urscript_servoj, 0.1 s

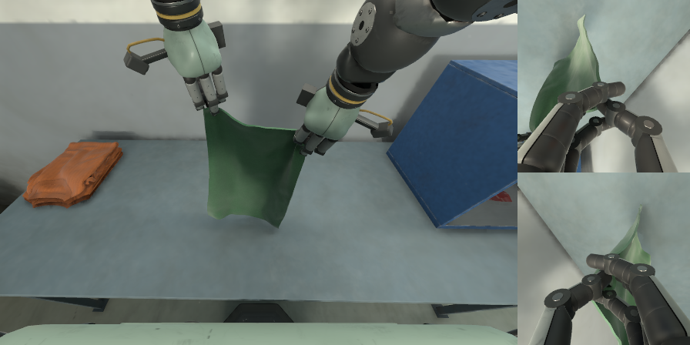R joints 152 36 -110 130 -65 25 27, 446 -105 429, 39 12 -91, -87 36 -33, 0, tips 0 1 140, 23 -10 139, 0 14 150, -23 -14 139. L joints 157 21 -121 105 -67 44 18, 493 102 493, 26 -2 -97, 85 47 22, 0, tips 0 0 142, 23 14 139, 0 -13 150, -23 12 139. Torso joints 755. Base. Head 0 48. Camera 132 0 680, 67 0 -75, 0 -100 0
servoj([2.6510, 0.6230, -1.9206, 2.2643, -1.1381, 0.4426, 0.4747]) # right
rq_move(255) # right
set_thumb([0.000, 0.001, 0.140]) # right
set_index([0.023, -0.010, 0.139]) # right
set_middle([0.000, 0.014, 0.150]) # right
set_ring([-0.023, -0.014, 0.139]) # right
servoj([2.7484, 0.3718, -2.1100, 1.8401, -1.1765, 0.7675, 0.3183]) # left
rq_move(255) # left
set_thumb([0.000, 0.000, 0.142]) # left
set_index([0.023, 0.014, 0.139]) # left
set_middle([0.000, -0.013, 0.150]) # left
set_ring([-0.023, 0.012, 0.139]) # left
set_torso([0.755])
set_base([0.000, 0.000, 0.0000])
set_head([0.0008, 0.8384])

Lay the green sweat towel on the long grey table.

servoj([2.6679, 0.5987, -1.9374, 2.1990, -1.1699, 0.5197, 0.3340]) # right
set_thumb([0.000, 0.018, 0.129]) # right
set_middle([0.000, -0.013, 0.138]) # right
servoj([2.7296, 0.4053, -2.0648, 1.8835, -1.2123, 0.7434, 0.2082]) # left
set_thumb([0.000, -0.020, 0.127]) # left
set_middle([0.000, 0.012, 0.138]) # left
set_base([0.000, 0.000, 0.0001])
set_head([-0.0009, 0.8365])
